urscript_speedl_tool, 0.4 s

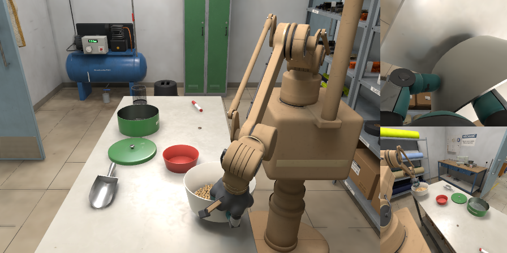R 101 567 632, -6 94 33, -17 -34 93, 2, tips 0 -16 107, 8 4 109, -7 4 109. Camera 663, 0 45 89, 100 0 0

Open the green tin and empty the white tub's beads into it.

speedl(in_tool([0.076, 0.161, -0.032, -0.04, -0.02, 0.05]), a=5)
rq_move(255)
set_thumb([0.000, 0.000, 0.000])
set_index([0.000, 0.000, 0.000])
set_middle([0.000, 0.000, 0.000])
